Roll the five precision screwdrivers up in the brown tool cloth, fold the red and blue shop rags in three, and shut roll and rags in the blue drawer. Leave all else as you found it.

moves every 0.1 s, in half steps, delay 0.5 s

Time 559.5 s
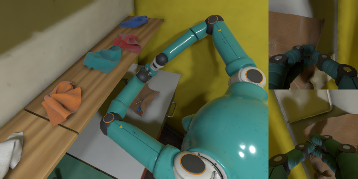C545 R500679456453581535561558446000t500495646i512504647m488504648e589593447 L476682430463581546439442553000t500505646i512494647m488494648e466635336

R509498491502498502500 L507496491502500502500
R521494481503498505500e520494501 L518492478503500505500
R533492473507500507500e528494502 L526486466505500507500
R538488466507500507500 L529484458505500507500
R540488462500500500500 L533484459500500500500e487488490
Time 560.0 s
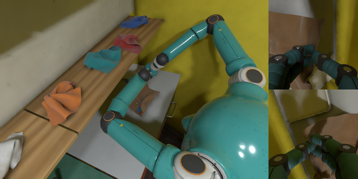C545 R500679456453581535561558446000t500495646i512504647m488504648e590592447 L477680429461581544439442553000t500505646i512494647m488494648e466633337

R540488464493500493500 L537486461493500493500e493486495
R540488464488500486500 L540486464490500488500
R538486466486500484500 L540486466486500484500
R535494469484500483500 L535494469484500483500
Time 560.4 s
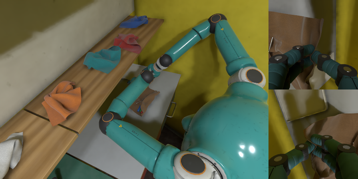C545 R504678452450579537560561448000t500495646i512504647m488504648e594592447 L480679425459579546441439552000t500505646i512494647m488494648e465633335

R528496474484500483500 L531496472484500483500
R526496476484500483500 L528496476484500483500
R526496478486500484500 L526498478484500483500
R521498483490500486500 L521498483488500486500
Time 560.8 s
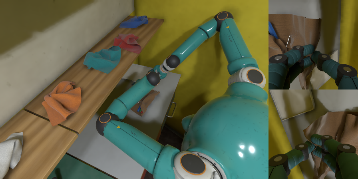C545 R512675444453582534562558446000t500495646i512504647m488504648e600589447 L488675417462581544439442554000t500505646i512494647m488494648e463631333

R514498488491500491500 L514500486491500491500
R505500493495500495500 L507498493495500495500
R500500498498500498500
R500500500
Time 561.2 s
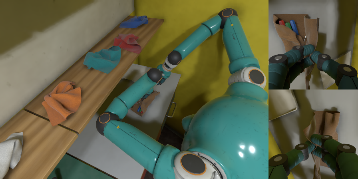C545 R519674438464590524568543440000t500495646i512504647m488504648e603585445 L495674410472590535432456559000t500505646i512494647m488494648e464630334

hold
hold
hold
hold
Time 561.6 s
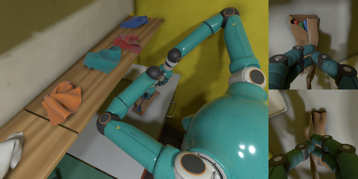C545 R523674435470594519570535438000t500494646i512504647m488504648e603584445 L499674407479594528430466562000t500505646i512494647m488494648e464631334

hold
R507500495497500495500 L505502495497500495500
R512502490493500493500e499492496 L512502488493500491500
R519502483490500488500 L519502483490500488500
R524502477488500486500 L525502480488500486500
R528508476486500484500 L528510476486500484500
R531516472486500484500 L531516472484500483500
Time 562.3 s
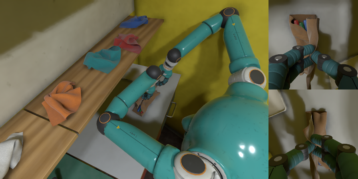C545 R523674435471594519571534438000t500494646i512504647m488504648e603584445 L499674407479594528430466562000t500505646i512494647m488494648e464630334

R533522471486500484500 L533524471486500486500
R533526471486500486500 L533528471486500486500
R530536474488500486500 L528536474488500486500
R524540479490500488500e485512506 L524540479490500488500
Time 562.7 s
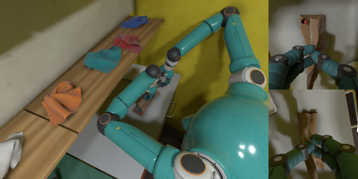C545 R527674432478597512573524436000t500494646i512504647m488504648e603583444 L503674404487597522427476564000t500505646i512494647m488494647e464632334

R517536484491500491500e485506504 L519534485493500491500
R512524490 L512524490495500495500
R507510495498500498500 L505510495
hold
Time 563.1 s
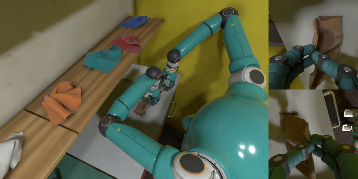C545 R534679425490599502575509434000t500494646i512504647m488504648e603585445 L510679398498599512425491566000t500505647i512494647m488495647e465636334

hold
hold
L500500500
R500502500 L502502498
